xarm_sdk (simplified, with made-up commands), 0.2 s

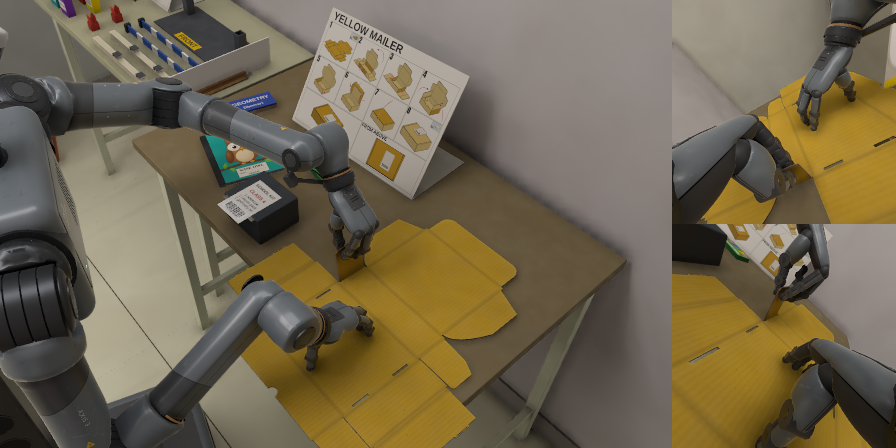R 489 -221 836, 4 0 -100, 91 41 4, 96, tips 17 -14 121, 29 106 123, 6 107 124, -18 107 121. L 581 -79 896, -14 -6 -99, -37 93 0, 0, tips 17 -31 123, 23 -45 123, 6 -47 124, -13 -42 57. Base. Camera 231 -826 1833, 28 64 -72, 92 -40 0
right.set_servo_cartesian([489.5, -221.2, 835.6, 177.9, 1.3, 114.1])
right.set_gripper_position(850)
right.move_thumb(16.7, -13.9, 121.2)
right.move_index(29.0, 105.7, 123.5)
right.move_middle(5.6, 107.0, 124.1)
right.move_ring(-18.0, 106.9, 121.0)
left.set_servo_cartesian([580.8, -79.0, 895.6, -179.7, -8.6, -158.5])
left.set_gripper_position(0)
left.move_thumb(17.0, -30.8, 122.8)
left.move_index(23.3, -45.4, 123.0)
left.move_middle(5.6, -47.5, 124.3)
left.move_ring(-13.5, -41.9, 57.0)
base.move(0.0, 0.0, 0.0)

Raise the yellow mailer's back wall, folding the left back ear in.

right.set_servo_cartesian([489.1, -222.8, 820.8, 178.7, 0.7, 114.3])
right.set_gripper_position(781)
right.move_thumb(18.7, -4.9, 123.2)
right.move_index(28.5, 105.5, 123.9)
right.move_middle(5.6, 105.5, 126.0)
right.move_ring(-18.0, 106.8, 121.1)
left.set_servo_cartesian([570.0, -87.7, 896.3, -180.1, 0.2, -158.5])
left.set_gripper_position(3)
left.move_thumb(18.3, -41.0, 120.1)
left.move_index(23.4, -41.4, 121.2)
left.move_middle(5.6, -42.0, 121.4)
left.move_ring(-13.4, -42.1, 57.1)
